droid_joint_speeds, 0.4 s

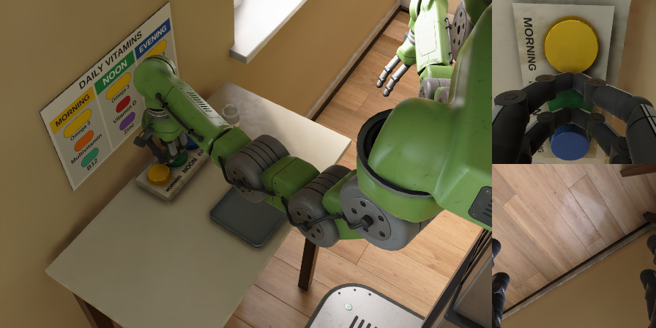R joints 62 -15 55 58 138 122 21, 269 -550 -8, 0 0 -100, 57 82 0, 126, tips 18 -74 147, 18 74 147, -18 74 147, -18 -74 147. L joints -14 35 23 40 138 121 -28, 634 59 64, 1 1 -100, 100 -1 1, 0, tips 18 4 146, 18 -5 146, -18 -7 146, -18 2 145. Torso joints 757. Base. Camera 17 667 1144, 33 -50 -80, -84 -54 0

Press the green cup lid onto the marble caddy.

[0.00, -0.01, 0.01, 0.01, 0.00, 0.00, 0.00, 0.00, 0.000, 0.000, 0.000, 0.000, 0.000, 0.000, 0.000, 0.000, 0.000, 0.000, 0.000, 0.000, -0.06, 0.07, -0.08, -0.04, 0.05, -0.08, 0.11, 1.00, 0.000, 0.014, 0.010, 0.000, -0.018, 0.019, 0.000, -0.020, 0.018, 0.000, 0.020, 0.018, 0.000, 0.000, 0.000, 0.000]
